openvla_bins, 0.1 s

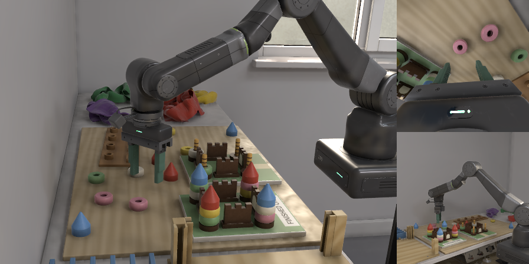R -119 94 1102, -4 95 31, -82 -21 53, 62. Base. Camera 1339, 4 -95 -31

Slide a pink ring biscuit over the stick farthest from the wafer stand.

125 135 123 128 128 128 143 128 128 128
